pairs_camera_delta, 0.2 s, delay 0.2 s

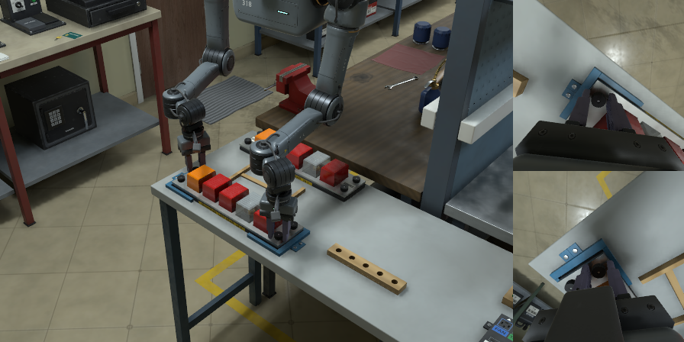R -197 -8 1996, 1 83 56, 92 -22 31, 32. L 62 176 1719, 2 83 56, -95 -16 26, 32. Base. Camera 1154, -1 -83 -56

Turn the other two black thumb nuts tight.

R: position x=+0 y=+0 z=+0 rotation rx=+0.0 ry=+0.2 rz=+0.2 grip=-14 | L: position x=-1 y=+0 z=+0 grip=-14 | base forward=+0 left=+0 turn_left=+0.0
